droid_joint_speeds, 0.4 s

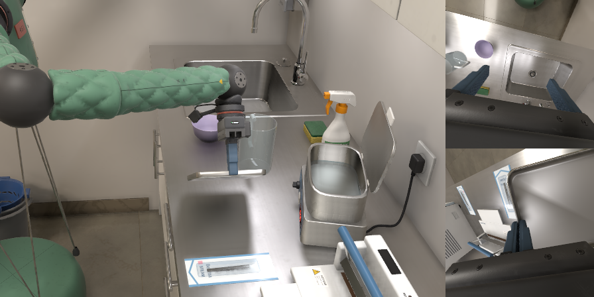R joints 113 72 -121 108 65 -99 34, 702 -624 1072, 0 -57 -82, -1 82 -57, 3. L joints 114 32 -87 109 115 -98 80, 641 12 1348, 0 0 -100, 0 100 0, 110. Torso joints 730. Camera 466 -1725 1797, 16 84 -51, 99 -15 5

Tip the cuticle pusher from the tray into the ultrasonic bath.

[0.00, -0.01, 0.01, 0.00, -0.01, -0.02, 0.01, 1.00, 0.00, 0.00, 0.00, 0.00, 0.00, 0.00, 0.00, 0.00, 0.000]
